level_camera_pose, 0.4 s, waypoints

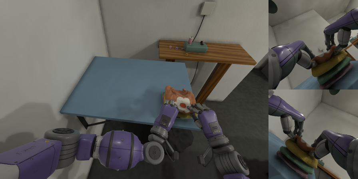R 257 457 293, -16 47 87, -15 -88 45, 4, tips 16 33 125, 22 53 126, 5 52 127, -13 47 122. L 173 450 304, 37 47 80, -26 88 -40, 4, tips 15 -34 125, 21 -53 126, 4 -52 127, -13 -47 122. Base. Head 8 48. Camera 545, 0 74 67, 100 0 0
R564614323484547587485412545004t500500500i500500500m500500500r500500500 L543612326537547580474588460004t500500500i500500500m500500500r500500500 B500500500 E500500

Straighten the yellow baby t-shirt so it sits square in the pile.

R564614324484547587485412545000t505545474i495470484m500484491 L543613327537547580474588460000t506454474i497528485m502518490
